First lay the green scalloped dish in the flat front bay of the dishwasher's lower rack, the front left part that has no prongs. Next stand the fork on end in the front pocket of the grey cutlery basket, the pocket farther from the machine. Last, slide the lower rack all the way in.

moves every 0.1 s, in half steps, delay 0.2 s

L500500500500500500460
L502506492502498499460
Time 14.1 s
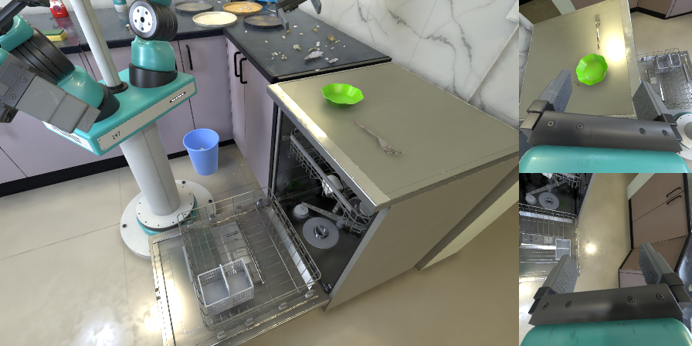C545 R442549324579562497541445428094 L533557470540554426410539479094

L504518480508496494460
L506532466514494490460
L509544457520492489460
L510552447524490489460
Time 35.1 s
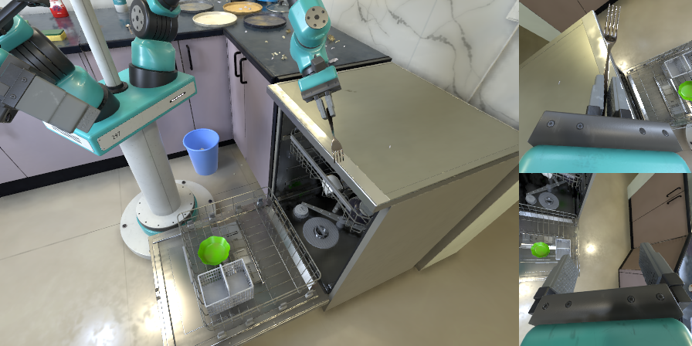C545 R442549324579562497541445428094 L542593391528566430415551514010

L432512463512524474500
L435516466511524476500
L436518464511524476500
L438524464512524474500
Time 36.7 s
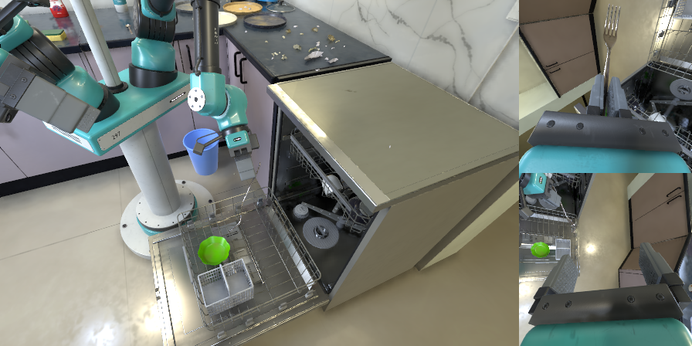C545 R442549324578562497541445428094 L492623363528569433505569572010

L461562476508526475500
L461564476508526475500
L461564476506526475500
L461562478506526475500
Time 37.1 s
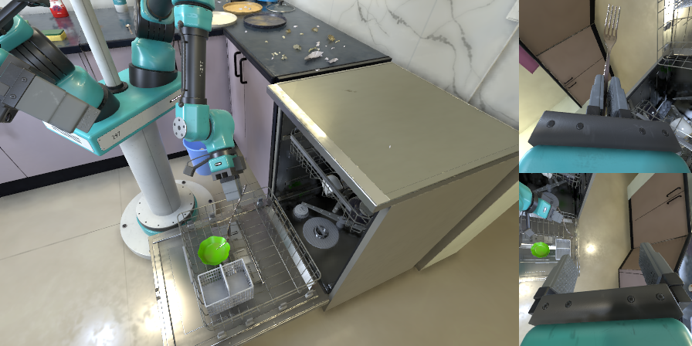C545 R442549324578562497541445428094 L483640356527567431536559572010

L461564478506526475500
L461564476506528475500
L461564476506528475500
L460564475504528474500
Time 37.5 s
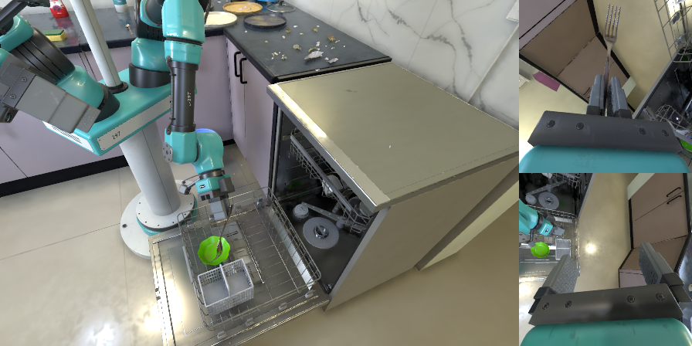C545 R442549324578562497541445428094 L475652352526565429558548566010

L461566478503526476500
L462566480503526476500
L464568487504528474500
L466570494504528474500
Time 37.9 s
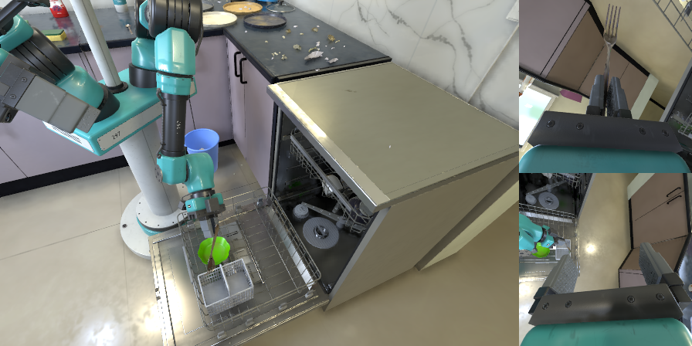C545 R442549324578562497541445428094 L466668346523563426580531551010

L474572504504526474500
L478574512506526475500
L485566521505524478500
L491554522503520482500
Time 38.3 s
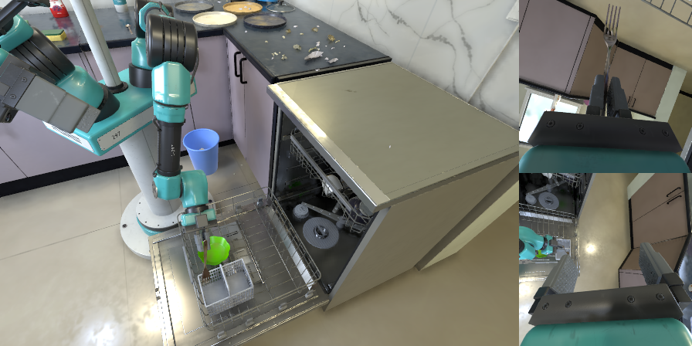C545 R442549324578562497541445428094 L460682346520562424592515536010

L495530515504510489500
L498510506
L500500500500500500500
hold
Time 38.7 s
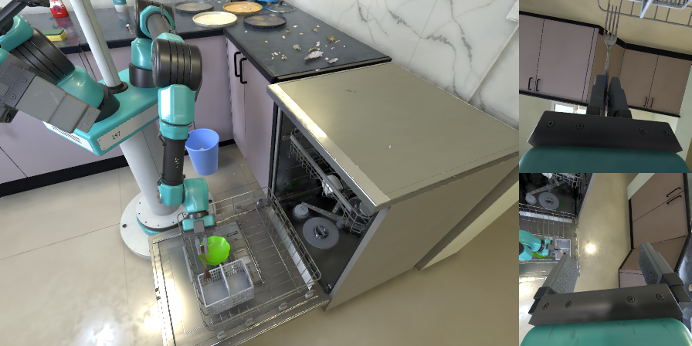C545 R442549324579562497541445428094 L458691349518562423597503525010

hold
L499518502500502500500
L498538506502502499500
L495560509503502497500
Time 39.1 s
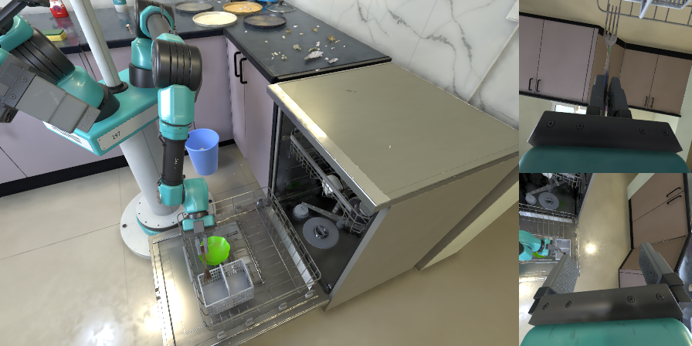C545 R442549324579562497541445428094 L458692349518561423597503525010

L495572511503502497500
L493580517502502499500
L495578517502502499500
L493578517502502499500
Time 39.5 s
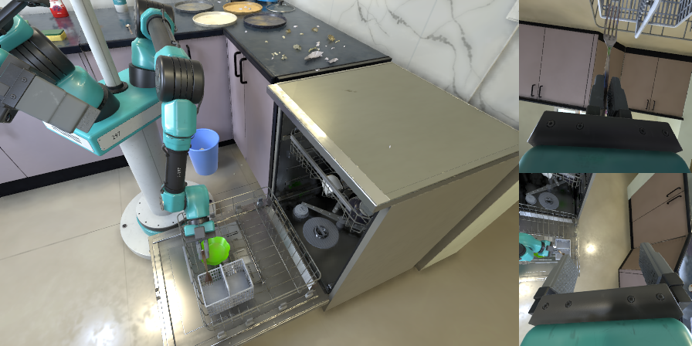C545 R442549324579562497541445428094 L457708352517563424597501523010

L493572517
L494568519
L495564517
L495550511
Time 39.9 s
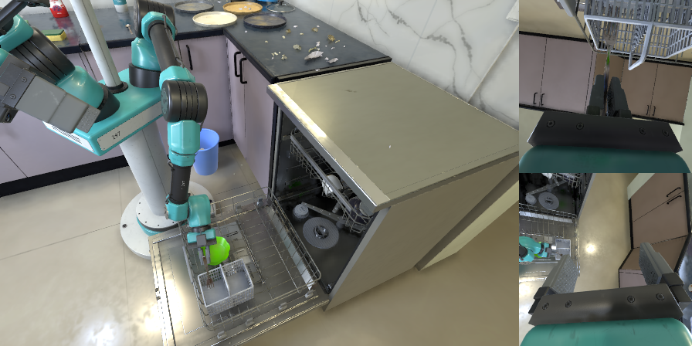C545 R442549324579562497541445428094 L456724356517564425598500522010

L498534506
L499518504
hold
hold
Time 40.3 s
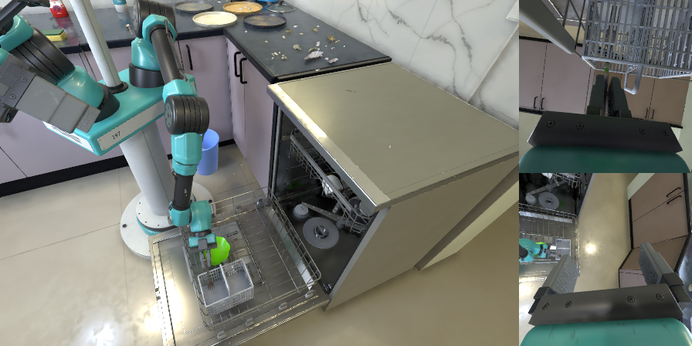C545 R442549324579562497541445428094 L455732357517564425598500522010

hold
L500502500
L500506500
L500500500
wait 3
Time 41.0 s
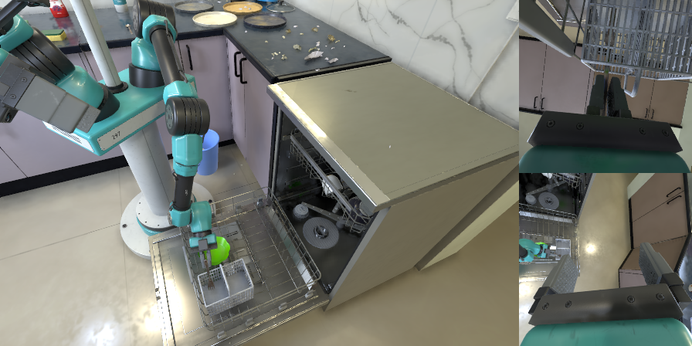C545 R442549324579562497541445428094 L455732357517564425598500522010

hold
hold
L500500500500500500510
L500500500500500500509
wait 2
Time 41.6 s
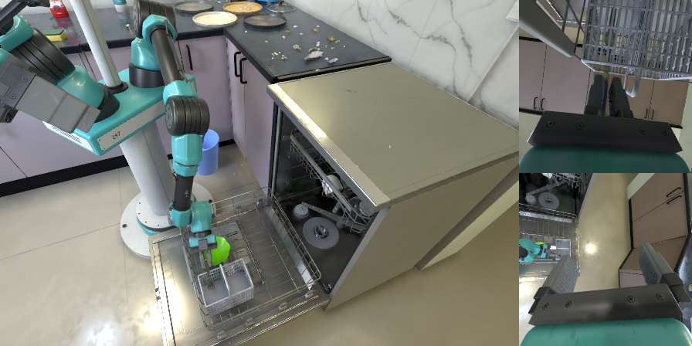C545 R442549324579562497541445428094 L455732357517564425598500522019

hold
hold
L496488511
L494474527502500501500
L492462539
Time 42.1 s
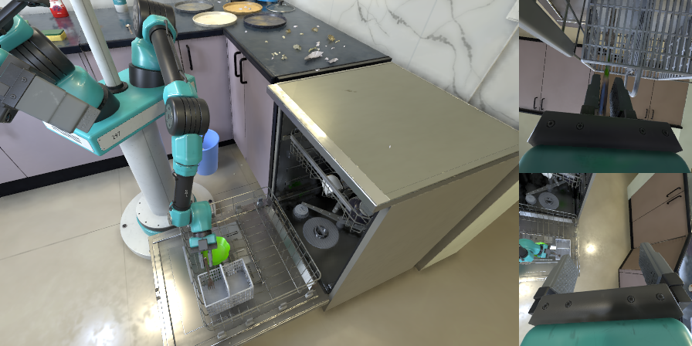C545 R442549324579562497541445428094 L454730359517564425598500522019

L484458547505500504500
L459458546509498511500
L432464538514498517500
L410480521518498518500
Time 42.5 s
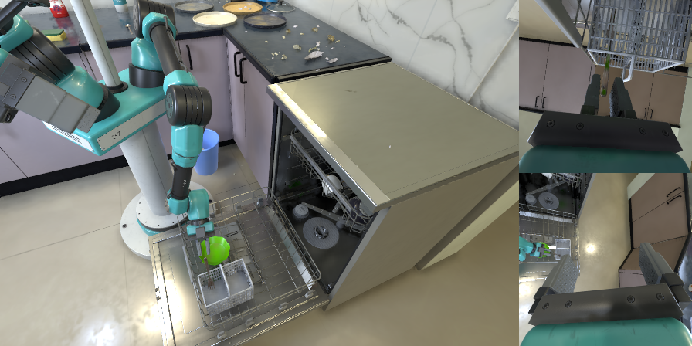C545 R442549324579562497541445428094 L447721369514569429597505523019

L399498501518498518500
L395516493517498520500
L404534494517498520500
L427562499516496517500
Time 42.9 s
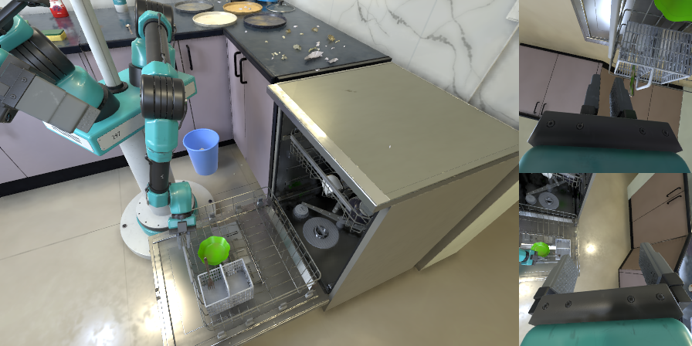C545 R442549324578562497541445428094 L429721370506577437596514525019

L451582502516494515500
L480584504514494515500
L497572503511494512500
L505554506508496509500
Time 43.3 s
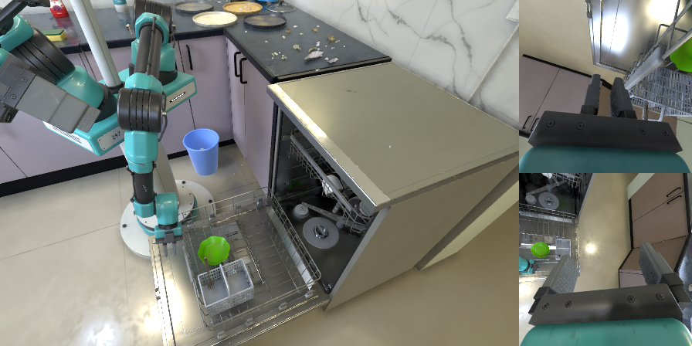C545 R442549324578562497541445428094 L418739370498585447592523532019

L505536504505498506500
L502518501503498503500
hold
hold
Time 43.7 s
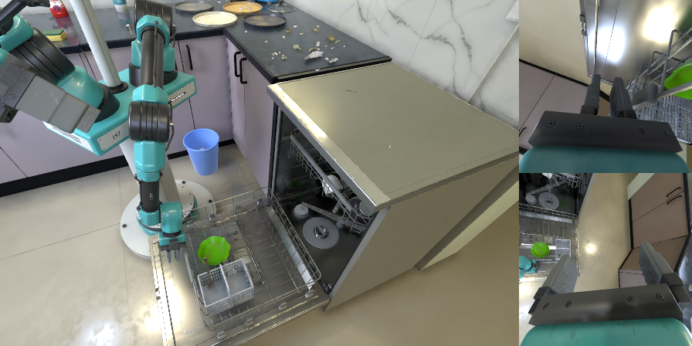C545 R442549324579562497541445428094 L418746370495587450590525535019

hold
L513498506
L526498512
L529500513
L530500511
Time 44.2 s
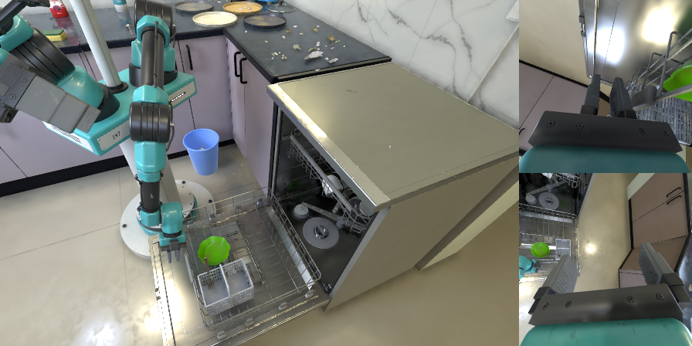C545 R442549324579562497541445428094 L420745371495587450590525535019

L539500516501498496500
L556500523504498493500
R500500500 L572502530508496488500
L589502538509494484500
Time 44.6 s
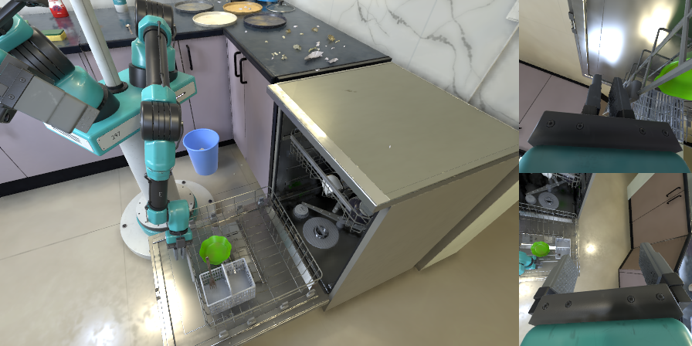C545 R442549324579562497541445427094 L427746374497587451590523536016

L599502545512492481500
L604502549515490479500
R502500501 L608502552515488479500
L610500552513488477500
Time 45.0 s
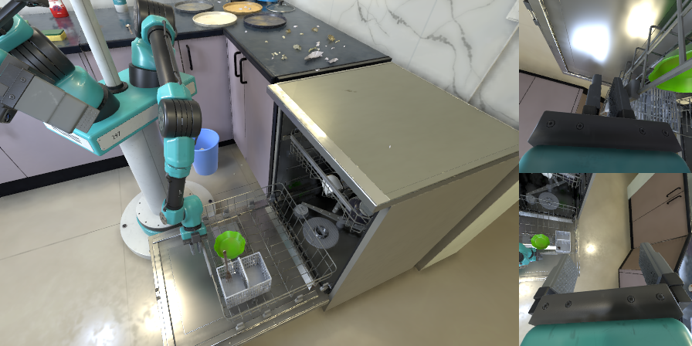C545 R442549323579562497541445428094 L444746382510590458591509541016

L608496552513488477500
L608494550515486479500
L613494547515486477500
L616492546513486477500
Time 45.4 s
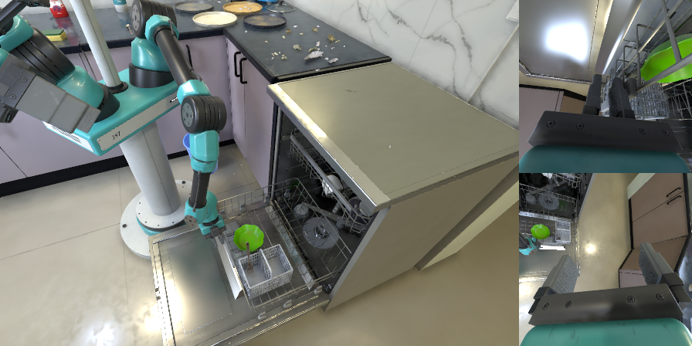C545 R442549324579562497541445428094 L466747391526591468588491547015

L616488546514486475500
L616486544514484475500
L617484542512484474500
L618482538513484472500
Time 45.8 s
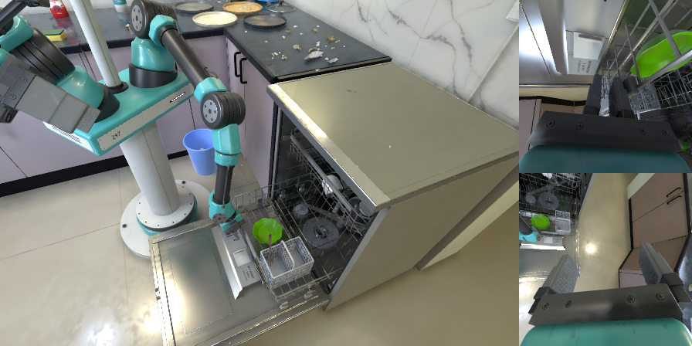C545 R442549324579562497541445428094 L488747400541589479582474551015

L621480537513484472500
L623480535511486472500
L627478535511486470500
L624478532511486470500
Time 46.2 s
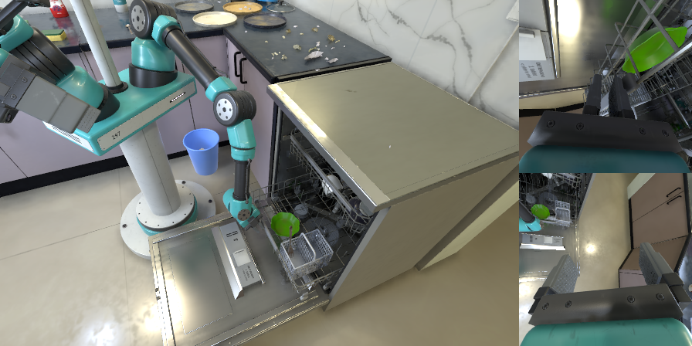C545 R443549324579562497541445428094 L509747409554584492573458554015

L622478533510488474500
L618478532509490476500
L605480526
L588482521
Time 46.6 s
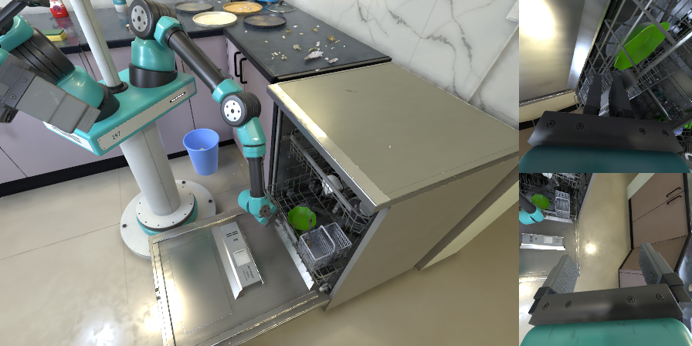C545 R442549324579562497541445428094 L531746418566575503562443554015

L571482513
L554482508
L537482501
hold
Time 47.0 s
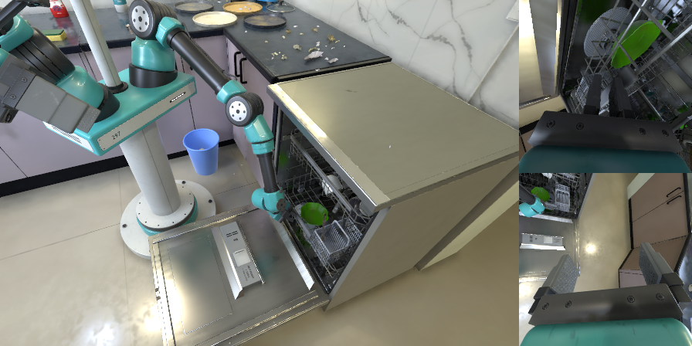C545 R442549324579562497541445428094 L543746423568573506559441554016

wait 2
L526484496
L530484499
L530484499
L530484499
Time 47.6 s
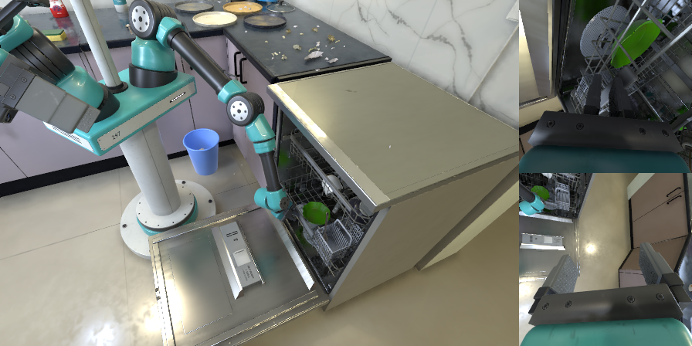C545 R442549324579562497541445428094 L545746423568573506559440554016

L530484499
L530484499
L530484499
L530484499
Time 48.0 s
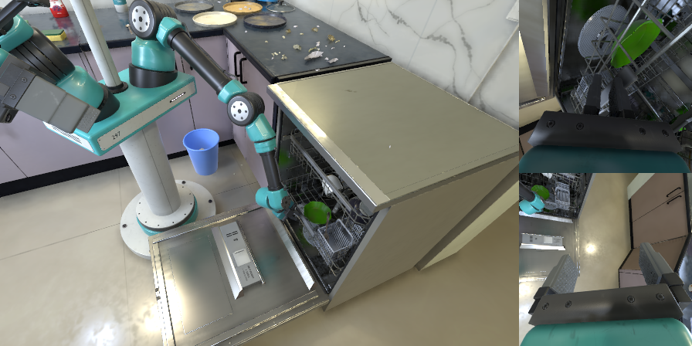C545 R442549324579562497541445428094 L546746424568573506559440554016

L530484499
L532484499
L500500500500500500500
hold
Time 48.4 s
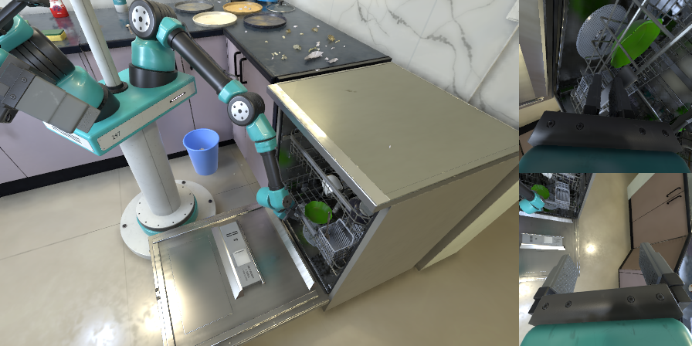C545 R442549324579562497541445428094 L547746424568573506559440554015

hold
hold
R500500500
hold
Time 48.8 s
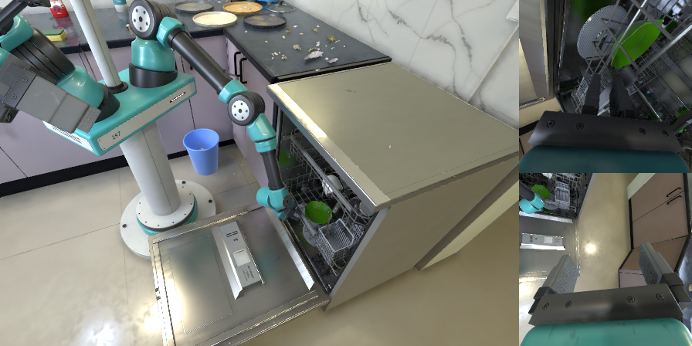C545 R443549324579562497541445428094 L547746424568573506560441554018

L502498499500500500540
L493496496500500500540
L478490491501498498540
L460480486
L438472483500500500500
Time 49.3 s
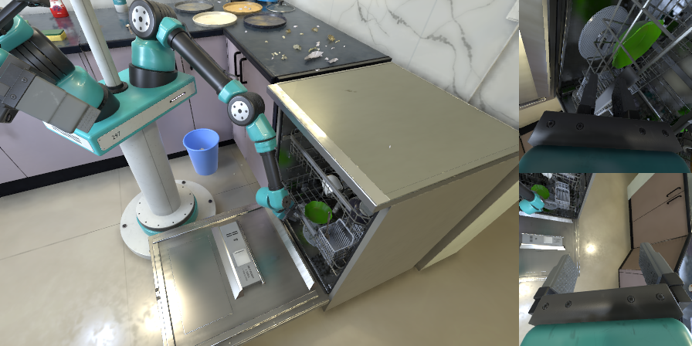C545 R443549324579562497541445428094 L545745423568573506559440554040

L429456485
L424446489
L423436493
L425434498500500500500
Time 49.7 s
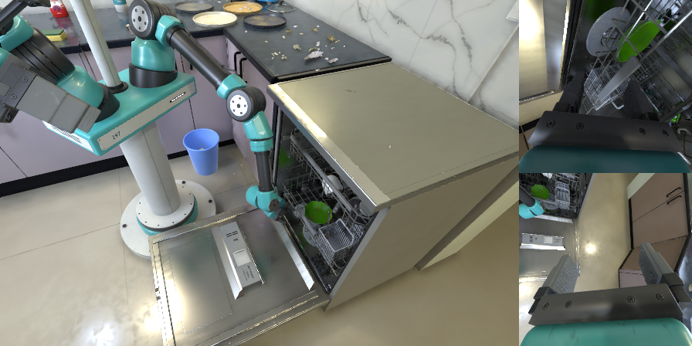C545 R443549324578562497541445428094 L532738420568573506559440554060

L433438500
L441444501
L456458501
L471472499
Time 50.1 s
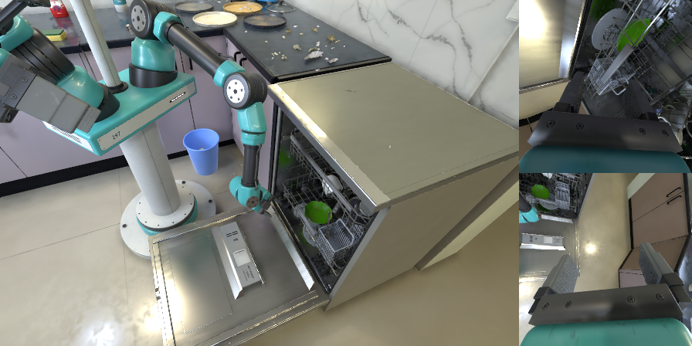C545 R443549324578562497541445428094 L516724420568573505560440554060

L484484499
L494494500
hold
hold
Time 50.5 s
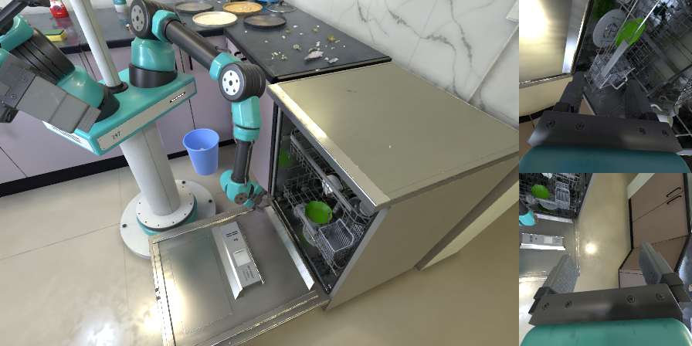C545 R443549324579562497541445428094 L511719420568573506559440554060

hold
hold
hold
hold
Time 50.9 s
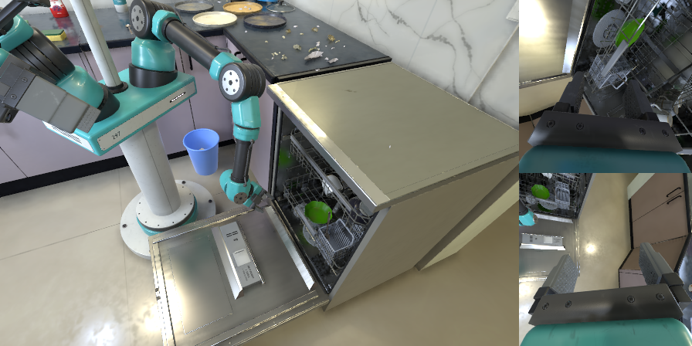C545 R443549324579562497541445428094 L511719420568573506559440554060

hold
hold
hold
hold
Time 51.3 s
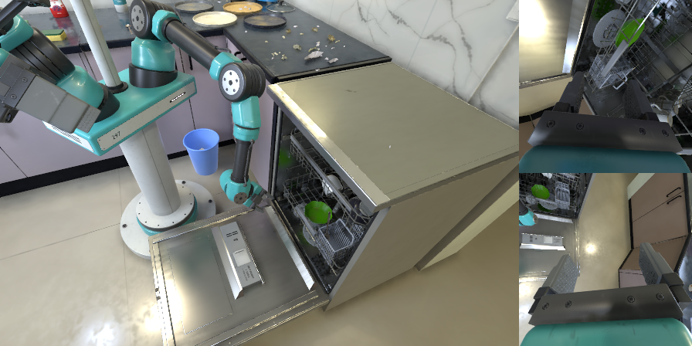C545 R443549324579562497541445428094 L511719420568573506559440554060

done
